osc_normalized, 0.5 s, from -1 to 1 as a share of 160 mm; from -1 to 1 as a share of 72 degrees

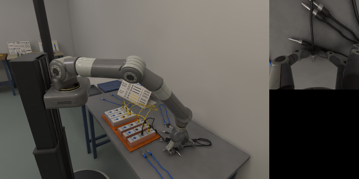R 693 -171 871, 2 3 -100, 94 35 3, 24, tips 0 -25 158, 30 122 159, 0 22 160, -30 124 157. Base. Camera 286 -844 1619, 17 90 -41, 98 -17 3

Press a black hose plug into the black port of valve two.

[0.009, -0.023, 0.268, 0.015, 0.011, 0.000, 0.68, 0.000, 0.000, 0.000, 0.000, 0.000, 0.000, 0.000, 0.000, 0.000, 0.000, 0.000, 0.000, 0.000, 0.000, 0.000]
